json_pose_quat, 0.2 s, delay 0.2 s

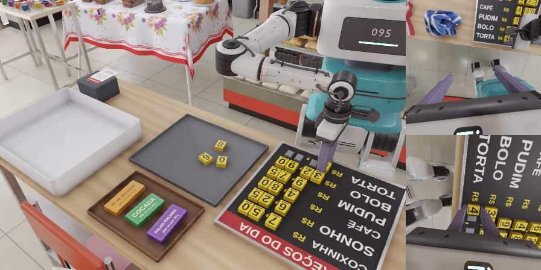R 370 -74 881, 0 0 -100, 96 -27 -1, 41. L 266 158 1159, 0 0 -100, 0 -100 0, 128. Base. Camera 1171 -112 1573, -73 -31 -61, -36 93 -5
{"right": {"position": [0.370, -0.074, 0.881], "rotation": [0.002, -0.795, -0.606, 0.001], "gripper": 0.041}, "left": {"position": [0.266, 0.158, 1.159], "rotation": [0.001, 1.000, 0.000, 0.000], "gripper": 0.128}, "base": [0.000, 0.000, 0.000]}

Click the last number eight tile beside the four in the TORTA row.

{"right": {"position": [0.370, -0.075, 0.893], "rotation": [0.003, -0.796, -0.606, 0.001]}}
